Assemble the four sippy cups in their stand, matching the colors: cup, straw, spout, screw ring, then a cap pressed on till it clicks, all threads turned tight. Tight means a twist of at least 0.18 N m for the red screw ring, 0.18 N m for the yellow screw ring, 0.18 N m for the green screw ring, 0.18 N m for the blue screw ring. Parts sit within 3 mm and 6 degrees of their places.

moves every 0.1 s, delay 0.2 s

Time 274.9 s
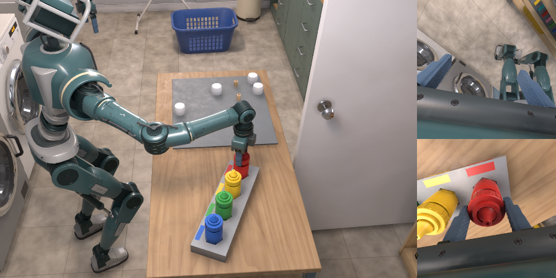C543 R528775520502600502545497589056e457728495 L361740699500600500556500417110e295718705

R499500501501553500500
R500500501501553500500e501497500
R500500501501553501500
R500500500502554500500
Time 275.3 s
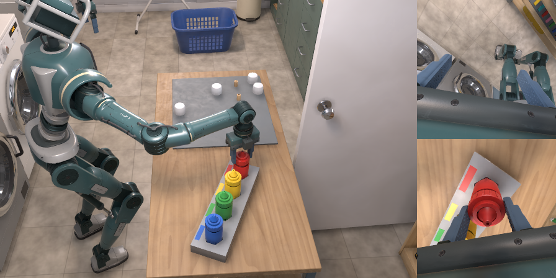C543 R528775520502600502595498532056e456728495 L361740698500600500556500417110e295718705

R499500501501554500500
R499500501501553500500
R500500501501553500500
R500500501502553500500
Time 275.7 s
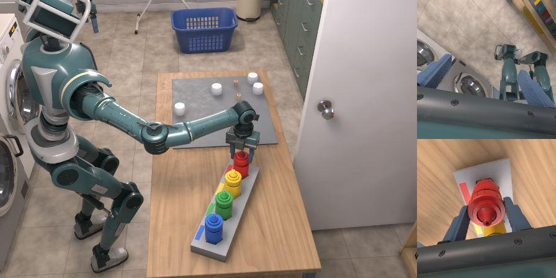C543 R528775520502600502590499457056e456728495 L361740698500600500556500417110e295718705

R500500501502553500500
R500500501502553500500
R500500501502553500500
R500500501501553500500
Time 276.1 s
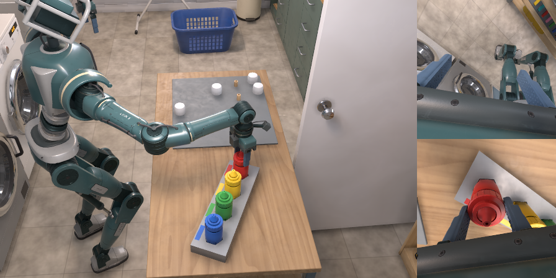C543 R528776520502600502534501406056e457728495 L361740698500600500556500417110e295718705

R500500502501554500500
R500500501501554500500
R500500501502551500500e498497498
R500500501502543499500
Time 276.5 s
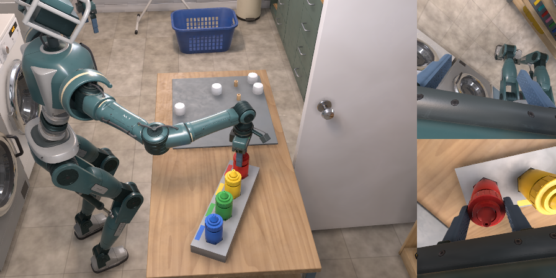C543 R528776520501600501459502409056e457729495 L361740698500600500556500417110e295718705

R500500501501531499510
R501500501501510500500
R501500500500488500500
R500500500500466500500
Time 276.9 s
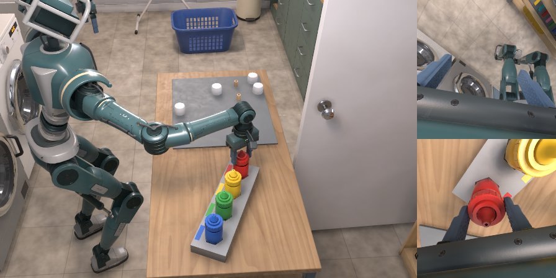C543 R528776520502600502413502450061e456728495 L361740698500600500556500417110e295718705

R500500500500452500500
R500500499500446500500
R500500500499445500500
R500500500499445500500
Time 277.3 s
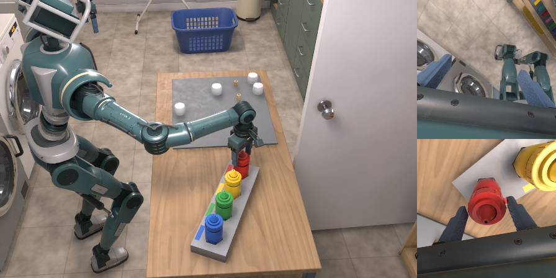C543 R528776521501600503440503420066e457728495 L361740699500600500556500417110e295718705

R500500500500445500500
R500500500500445500500
R500500500499445500500
R500500500499445500500
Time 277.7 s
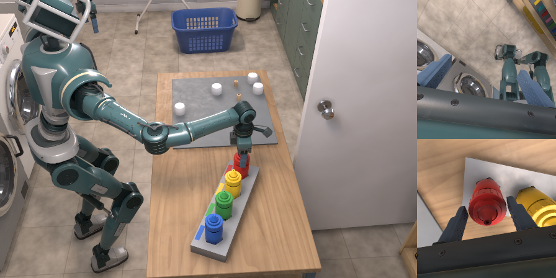C543 R528776521501600503516502401066e457728495 L361740699500600500556500417110e295718705

R500500500500445500500
R500500499500445500500
R500500499500445500500
R500500500500445500500
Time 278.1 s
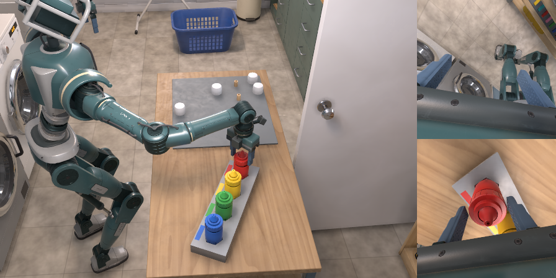C543 R528776521501600502582501442066e457728495 L361740699500600500556500417110e295718705

R500500500500445500500
R500500500499445499500
R500500500499445499500
R500500500499444500500
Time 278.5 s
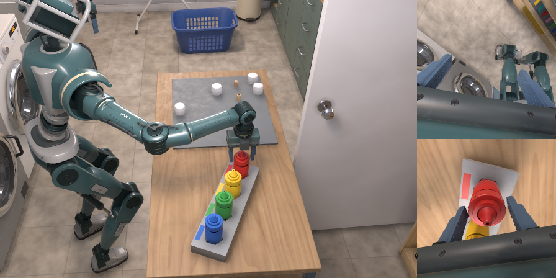C543 R528776520501600503598498519066e457728495 L361740699500600500556500417110e295718705

R500500500499444501500e499497500
R500500500500445500500
R500500500500448500500
R500500500500458500500
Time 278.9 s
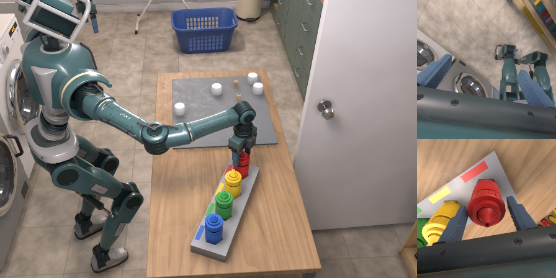C543 R528776520501600502554498584066e457728495 L361740699500600500556500417110e295718705

R500500501499472500484
hold
R500500500500499500500
hold
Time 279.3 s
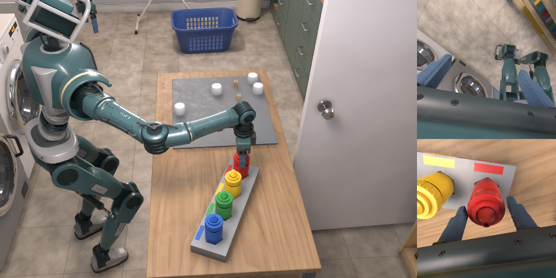C543 R528776520501600502497498600064e456727495 L361740699500600500556500417110e295718705

hold
hold
R500500500500500500490
hold
hold
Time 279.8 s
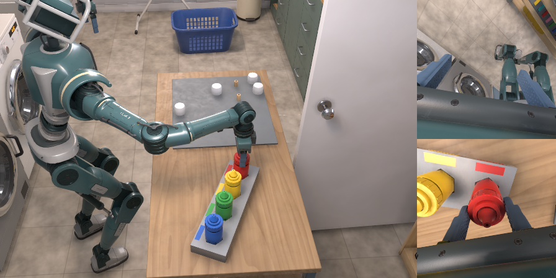C543 R528776520501600503496498600056e457727495 L361740699500600500556500417110e295718705

R500500501500513500500
R500500500500527500500
R500500500500541500500
R500500500501550500500
R500500500501555500500
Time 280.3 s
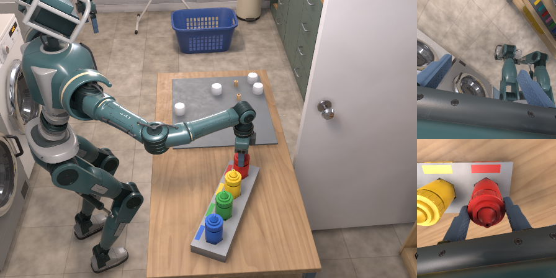C543 R528776520501600502521498598056e457728495 L361740699500600500556500417110e295718705

R500500500501556500500
R500500501501557500500
R500500501501557500500
R500500501501556500500
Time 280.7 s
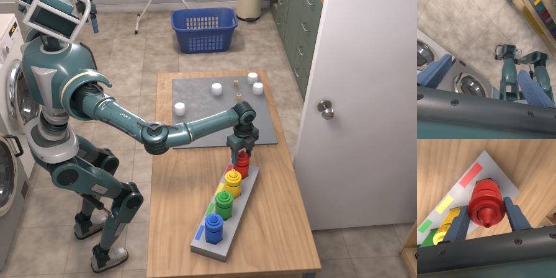C543 R528776520501600502585497553056e457728495 L361740699500600500556500417110e295718705

R500500501501556500500e501497500
R500500501501556500500
R500500500501557500500
R499500500502557500500
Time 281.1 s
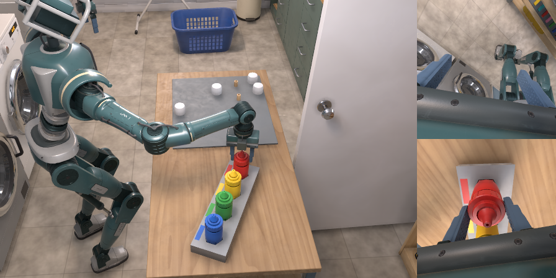C543 R529776520501600502597499474056e457728495 L361740698500600500556500417110e295718705

R499500501502557500500
R499501501501556500500
R500501501501556500500
R500501501501556500500
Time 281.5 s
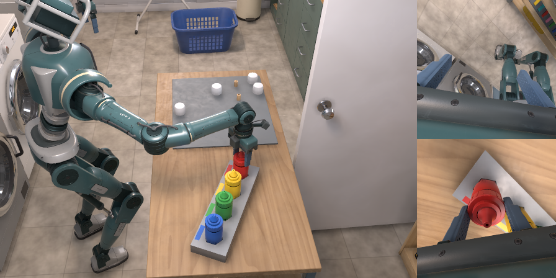C543 R528776520502600502546501411056e456728495 L361740698500600500556500417110e295718705

R500501501502557500500
R500501501502557500500
R500501501502556500500
R500501502501556500500
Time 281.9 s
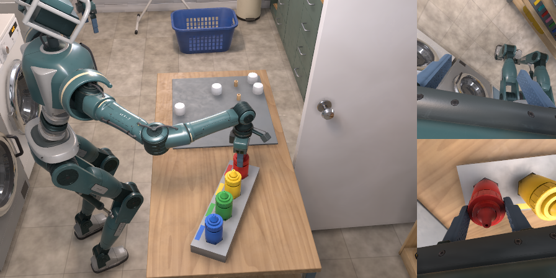C543 R528776520502600502467502406056e456728495 L361740698500600500556500417110e295718705

R500501502501555500500
R500501501501545500500e499498499
R501501501502533500500
R501501501501522500500
